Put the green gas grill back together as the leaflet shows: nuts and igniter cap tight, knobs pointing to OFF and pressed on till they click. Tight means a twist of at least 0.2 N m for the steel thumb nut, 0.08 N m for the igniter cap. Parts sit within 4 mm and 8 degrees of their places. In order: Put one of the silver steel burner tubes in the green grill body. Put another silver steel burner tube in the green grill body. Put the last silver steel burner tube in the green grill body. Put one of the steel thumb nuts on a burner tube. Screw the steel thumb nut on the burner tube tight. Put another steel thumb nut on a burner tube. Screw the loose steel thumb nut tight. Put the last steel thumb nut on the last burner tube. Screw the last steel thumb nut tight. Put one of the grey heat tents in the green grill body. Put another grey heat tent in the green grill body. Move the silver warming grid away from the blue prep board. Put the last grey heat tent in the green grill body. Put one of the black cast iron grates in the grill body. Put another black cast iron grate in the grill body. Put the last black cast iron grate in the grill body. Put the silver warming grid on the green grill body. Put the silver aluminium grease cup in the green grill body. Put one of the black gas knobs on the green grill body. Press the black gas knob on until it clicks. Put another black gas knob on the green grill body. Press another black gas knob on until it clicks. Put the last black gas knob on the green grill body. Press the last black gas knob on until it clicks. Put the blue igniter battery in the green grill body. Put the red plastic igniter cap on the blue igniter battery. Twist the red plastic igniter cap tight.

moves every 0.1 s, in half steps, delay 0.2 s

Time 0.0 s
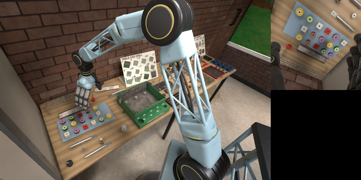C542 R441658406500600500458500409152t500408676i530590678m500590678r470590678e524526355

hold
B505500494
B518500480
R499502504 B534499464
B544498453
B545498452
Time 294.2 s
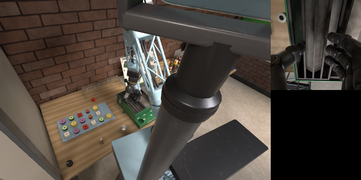C542 R508702446501600500579499561045t500465676i530533678m500533678r470533678e501530394

R593476527500466500500
R605490532500462500500e569492528
R605496530500462500500e565500531
R600498529500464500500
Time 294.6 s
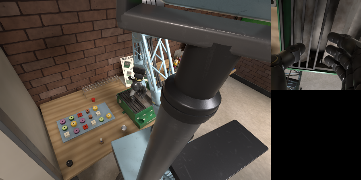C542 R521696450501600501569499573045t500465676i530533678m500533678r470533678e512525394

R603498530500464500500
R605498530499464498500
R605500530499462498500
R607500531500462500500
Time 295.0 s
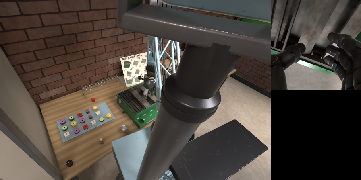C542 R543695456500600501546499589045t500465676i530533678m500533678r470533678e527525400

R613498531500460500500
R616498533500460500500
R616498535500458500500
R619500536500458500500
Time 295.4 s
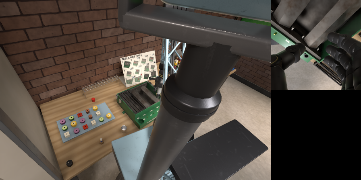C542 R567695463500600501518499598045t500465676i530533678m500533678r470533678e544527406

R623498537502456499500
R625498534502456499500
R625500536500456500500
R625506536500456500500
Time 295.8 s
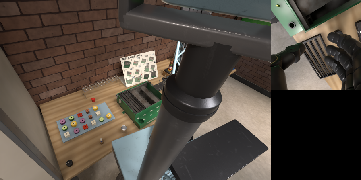C542 R593694470500600501486499599045t500465676i530533678m500533678r470533678e563531409

R612520534502460499500
R588540524502468499500e566548525
R557552517502480499500
R523550508502490499500
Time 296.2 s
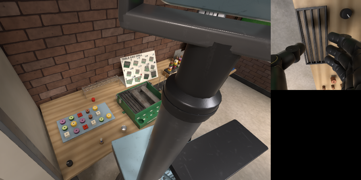C542 R619696478499600500455499589045t500465676i530533678m500533678r470533678e583539412

R507536502
R499516498
R498504499
hold
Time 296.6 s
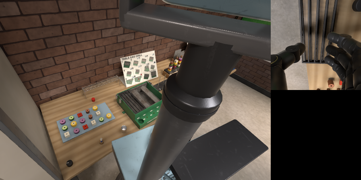C542 R627706480499600501446499584045t500465676i530533678m500533678r470533678e590547417

hold
R498518501
R499538502
R499554502
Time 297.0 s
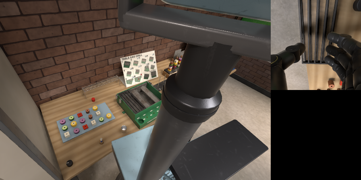C542 R627707480499600501446499584045t500465676i530533678m500533678r470533678e590547417

R499554502499500498500
R498550501
R498542501
R500530500
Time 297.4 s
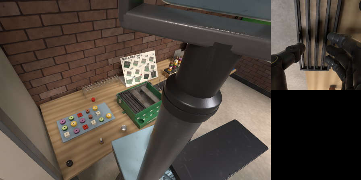C542 R627717480500600501446499584045t500465676i530533678m500533678r470533678e592554422

R500520500
R500510500
hold
hold
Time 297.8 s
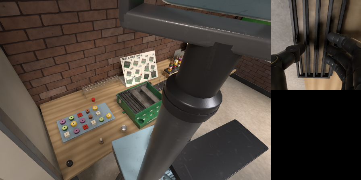C542 R626724481500600501446500584045t500465676i530533678m500533678r470533678e593559425

hold
hold
R499502498
R499506498
R500506500
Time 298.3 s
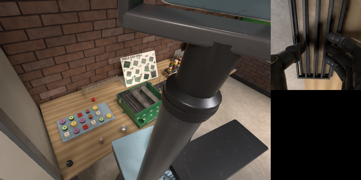C542 R626724481500600501446499584045t500465676i530533678m500533678r470533678e593559425

R500506500
R500506500
R500500500
hold
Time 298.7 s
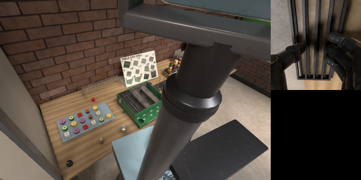C542 R626725481500600501446499584045t500465676i530533678m500533678r470533678e594560425

Rt500501500
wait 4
Rt500504500m500497500r500497500
Rt500508500m500493500r500493500
Rt500510500m500490500r500490500
Rt500506500m500495500r500495500
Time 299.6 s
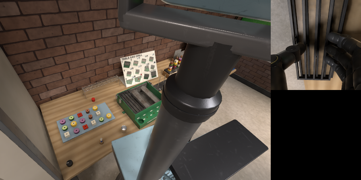C542 R627725481500600501446499584044t500465676i530533678m500533678r470533678e594560425

Rt500506500m500499500r500501500
Rt500505498i500497499m500497499r500497499
R499504498t500513496i500493499m500492498r500492498
Rt500520491i500489497m500487496r500487496
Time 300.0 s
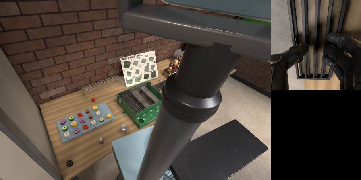C542 R626725481500600501446499584032t500473676i530533678m500528678r470528678e594559425

Rt500522491i500490498
hold
Rr500487496
hold
hold
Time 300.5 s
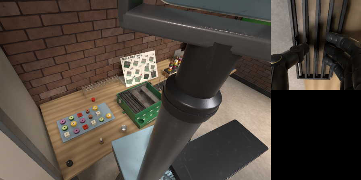C542 R627725481500600501446499584032t500473676i530529677m500529678r470529678e594559425

R499496498
R499486498
R500466500
R498448501500500500500
R496432501
R494420500500502500500
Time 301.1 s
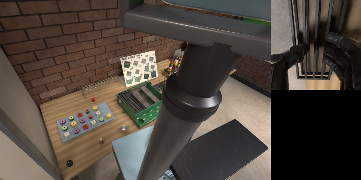C542 R626721481500600501446499584032t500474676i530529678m500529678r470529678e593557424

R485412498500508500500
R471412494500514500500
R455420490498520501500
R441432490498526501500
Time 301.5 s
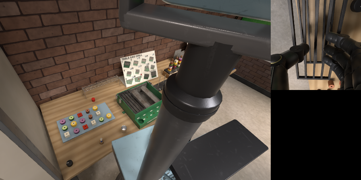C542 R624704480500600501450499586032t500474676i530529678m500529678r470529678e589547417

R427448486500532500500
R418460484500536500500
R414474484498538501500
R412486484498538501500
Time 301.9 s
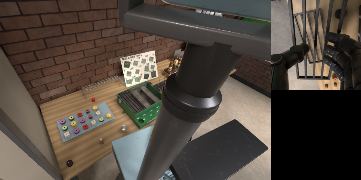C542 R610692478500600501469499595032t500474676i530529678m500529678r470529678e576535411

R409494483498540501500
R409496483500540500500
R409496483500538500500
R411498482498538501500
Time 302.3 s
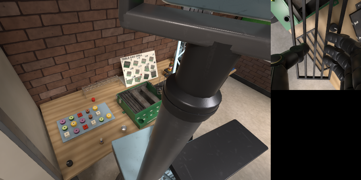C542 R591690474500600501499499600032t500474676i530529678m500529678r470529678e562530409

R409496483498538501500
R409498483498538501500
R409498483500538500500
R409498483500540500500
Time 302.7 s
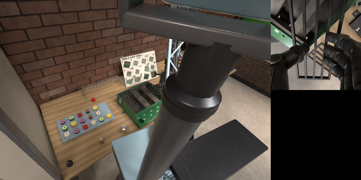C542 R572690471500600500528500596032t500474676i530529678m500529678r470529678e547528407

R411498480500540500500e427498484
R409500483500538500500
R412504484500536500500
R416506483498536501500
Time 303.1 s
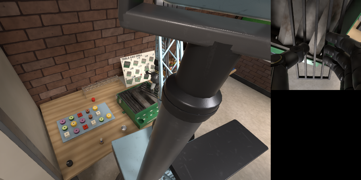C542 R552690467500600500556499583032t500474676i530529678m500529678r470529678e532527404

R427510484498532501500
R438516487500526500500
R458522493500518500500
R478524496501510502500
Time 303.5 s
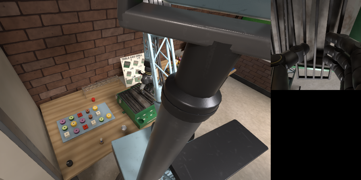C542 R535693463501600500575500566032t500474676i530529678m500529678r470529678e518528401

R493518498
hold
hold
R500496500
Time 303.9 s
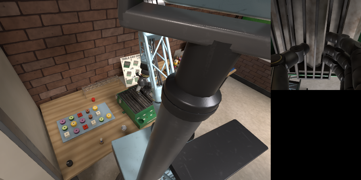C542 R531698463500600500580500561032t500474676i530529678m500529678r470529678e514531403

hold
R502500499500502500500
R506502498
R506504498499502498500
